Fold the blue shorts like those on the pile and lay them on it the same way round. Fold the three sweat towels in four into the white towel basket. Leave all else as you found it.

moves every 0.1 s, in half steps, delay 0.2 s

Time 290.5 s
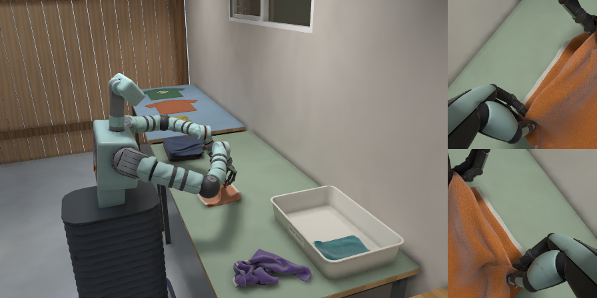C522 R498713655472595489579529554000t515529605i518544606m503538604e480673574 L482713699472595489406470481000t516465603i517447604m503458607e410662742

R520524508498500504500 L523524507498502504500
R519522506500500504500 L521522506498502504500
R517520505 L517520507498500504500
R515518506499500502500 L515518506
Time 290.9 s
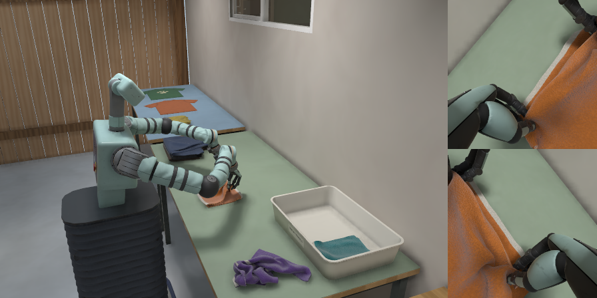C522 R504720658468594487578534552000t515529605i518544606m503538604e479675579 L487720701468594488407467482000t516465603i517447604m503458607e414665738

R512516503498500504500 L513514505499500502500
R509512504 L509512504
L506506502
L501500498500500500500
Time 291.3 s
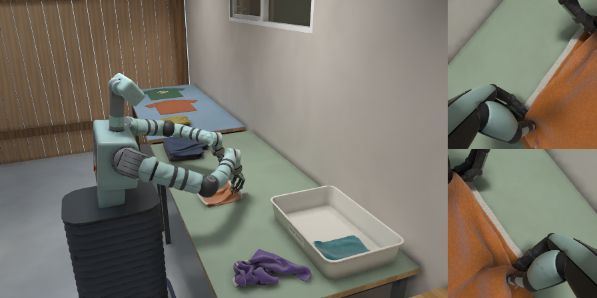C522 R507725659465593487577536552000t515529606i518544606m503538604e478677582 L491725702466593487408464483000t516465603i517447604m503458607e416668735

R499498497
hold
hold
R496496498
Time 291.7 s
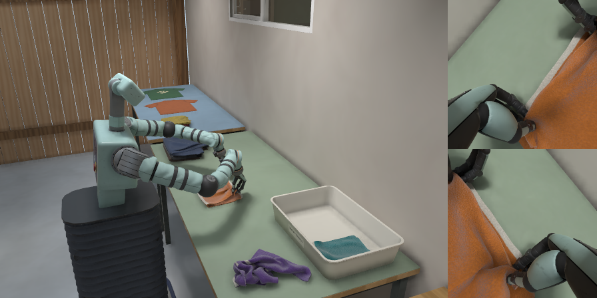C522 R508726659465593487577536552000t515529606i518544606m503538604e478677583 L492726703465593486408463483000t516465603i517447604m503458607e417668734

Rt502534483i497476488m501493496 L497496501i500512496
R499494497t500522491i498487495m500503500 L497494501t499487493i500504498m501503496
R499492497t498495499i500512501m500517502 L497492501t497511501i500490501m500481501
R499492497t498478499i500526500m500533502 L497492501t496528501i500480501m500469500
R499492497t499473499i502529499m500529501 L497492501t496533501i500479501m500470498
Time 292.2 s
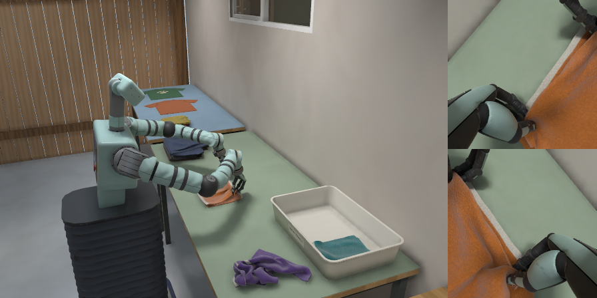C522 R508725659465593487577536552000t514530605i517545606m503540604e478677583 L492725703465593486408464483001t517465603i518447604m503457607e417668734

R499494497t500476499i501524497 Lt498525500i500486500
Rt500489499i500511497m500510499 Lt499511500i500495500m500493498
Rt500497500i500503499
Rt500501500
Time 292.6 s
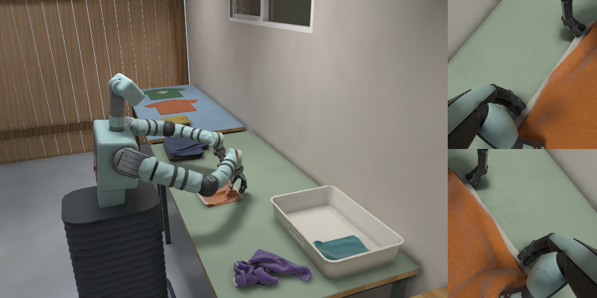C522 R508725659465593487577536552054t513505605i518573606m503570606e478676583 L492725703465593486408463483056t513494604i518426605m503426605e417668735

Lt500499500
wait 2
R500496500 L500496500
R507496503502502494500 L507496503503500493500
R515496506504502484500 L517496507506500485500
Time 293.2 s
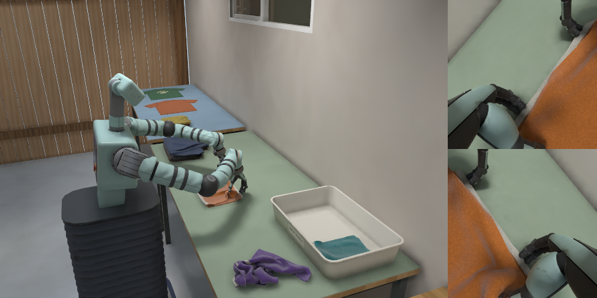C522 R509725659465593487577536552056t513505604i518574605m503574605e478676583 L492725703465593486408463483056t512495604i518426605m503426605e417668735

R521496506506500479500 L521496506508500481500
R525494508509498478500 L523494507509500478500
R525490508511500474500 L525490508511500474500
R522486509511500472500 L524484510511500472500
